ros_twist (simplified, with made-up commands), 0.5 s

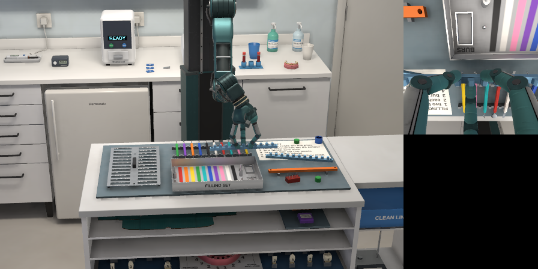R 506 -49 87, 0 1 -100, -68 -73 0, 25, tips 0 -26 153, 23 13 153, -8 5 153. Base. Camera 2624 -856 1139, -87 26 -41, 29 96 0

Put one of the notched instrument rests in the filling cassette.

twist: {linear: {x: 0.063, y: -0.213, z: -0.002}, angular: {x: -0.01, y: 0.00, z: 0.04}}
gripper: {position: 0.010}
thumb: {thumb_x: 0.000, thumb_y: 0.000, thumb_z: 0.000}
index: {index_x: 0.000, index_y: 0.000, index_z: 0.000}
middle: {middle_x: 0.000, middle_y: 0.000, middle_z: 0.000}
cmd_vel: {linear: {x: 0.000, y: 0.000}, angular: {z: 0.000}}
